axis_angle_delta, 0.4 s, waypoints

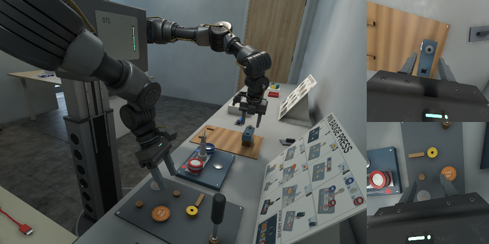R 488 -229 79, 43 4 -90, 10 -99 0, 59. L 640 265 109, 0 27 -96, 100 0 0, 54. Base. Camera 724 -625 451, -40 83 -38, 89 45 3

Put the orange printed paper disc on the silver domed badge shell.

right position: 1.8 -6.3 -2.3; rotation: 0.00 0.95 -0.30 2.5
left position: 0.0 0.0 0.0
base: 0.0 0.0 0.0
